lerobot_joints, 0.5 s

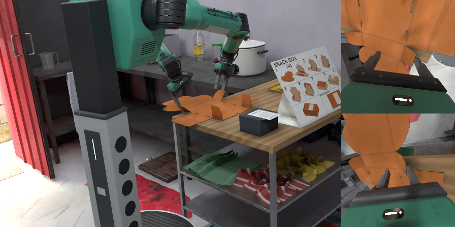R joints 75 12 -108 49 112 -80 -44, 641 -97 68, -40 9 -91, 89 -20 -41, 48. L joints 77 6 -123 114 38 -74 23, 401 -44 73, 39 -9 -92, -89 21 -40, 99. Torso joints 766. Base. Camera -1125 -1146 629, 74 59 -32, 59 -80 -10
{"right_j1.pos": 75.1, "right_j2.pos": 11.8, "right_j3.pos": -108.1, "right_j4.pos": 49.2, "right_j5.pos": 111.5, "right_j6.pos": -80.4, "right_j7.pos": -43.9, "right_grip.pos": 44, "left_j1.pos": 76.8, "left_j2.pos": 6.4, "left_j3.pos": -122.7, "left_j4.pos": 114.0, "left_j5.pos": 38.2, "left_j6.pos": -73.7, "left_j7.pos": 22.7, "left_grip.pos": 90, "t1.pos": 765.7, "forward.pos": 0.0, "left.pos": 0.0, "turn_left.pos": 0.0}

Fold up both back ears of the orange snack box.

{"right_j1.pos": 71.1, "right_j2.pos": 12.8, "right_j3.pos": -106.7, "right_j4.pos": 52.9, "right_j5.pos": 119.1, "right_j6.pos": -87.5, "right_j7.pos": -42.7, "right_grip.pos": 42, "left_j1.pos": 76.6, "left_j2.pos": 5.0, "left_j3.pos": -125.2, "left_j4.pos": 107.6, "left_j5.pos": 23.0, "left_j6.pos": -74.8, "left_j7.pos": 26.8, "left_grip.pos": 86, "t1.pos": 763.2, "forward.pos": -0.6, "left.pos": 0.1, "turn_left.pos": 0.0}
